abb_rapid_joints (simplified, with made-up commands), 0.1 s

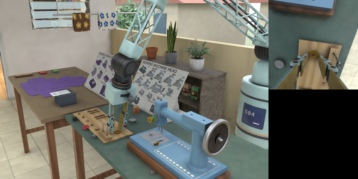R joints 18 52 100 -31 28 100, 790 -328 41, 0 -25 -97, 100 0 0, 42. Torso joints 164. Base. Camera 1348 634 610, -54 -78 -32, -82 57 -1
MoveAbsJ [17.8,51.5,100.1,-30.8,27.5,99.8], v10, fine, tool0;
g_MoveTo 42.3;
Set_torso [164.0];
Set_base [0.0,0.0,0.0];

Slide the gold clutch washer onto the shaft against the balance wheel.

MoveAbsJ [17.8,52.0,100.2,-31.5,26.9,100.6], v60, fine, tool0;
